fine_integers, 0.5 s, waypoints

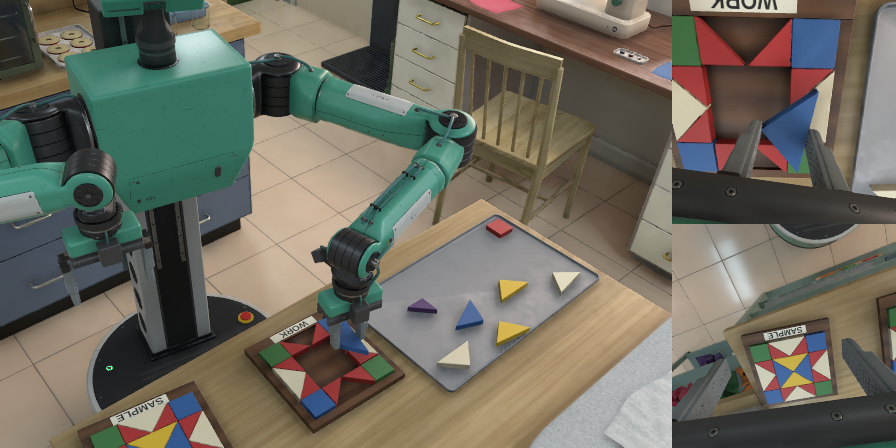R 443 -234 1041, 0 0 -100, 0 100 0, 110. L 576 143 850, 0 0 -100, 3 100 0, 44. Base. Camera 1350 -375 1853, -67 41 -62, 50 86 4
44306,-23422,104147,-5,-31393,-5,11000,57572,14336,84983,469,31384,-74,4362,0,0,0

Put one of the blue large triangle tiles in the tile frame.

44308,-23401,104152,-3,-31393,0,11000,57071,12331,83169,-1816,31291,-155,3771,2,3,-1
